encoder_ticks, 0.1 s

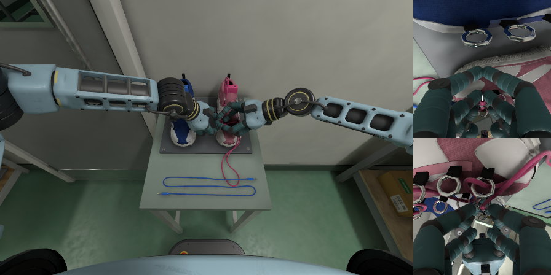R joints 79 57 -96 108 -60 31 17, 499 -57 934, 18 80 -57, -95 1 -30, 14, tips 19 -15 131, 19 15 131, -19 15 131, -19 -15 131. L joints 99 29 -113 105 -102 40 75, 509 -17 902, 29 -44 -85, 94 -4 34, 0, tips 19 7 131, 19 -6 131, -19 -7 131, -19 9 130. Torso joints 681. Base. Head 0 55. Camera 142 -1 1370, 56 0 -83, 0 -100 0
2945,2695,960,3273,1370,2402,2238,14,19,-15,131,19,15,131,-19,15,131,-19,-15,131,3173,2381,759,3241,887,2498,2904,0,19,7,131,19,-6,131,-19,-7,131,-19,9,130,681,0,0,2048,2049,2673

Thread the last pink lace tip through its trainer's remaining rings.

2963,2702,958,3287,1367,2407,2256,15,19,-16,131,19,16,131,-19,15,131,-19,-15,131,3173,2404,754,3252,888,2494,2889,0,19,5,129,19,-2,129,-19,-3,129,-19,5,128,681,0,0,2048,2049,2673
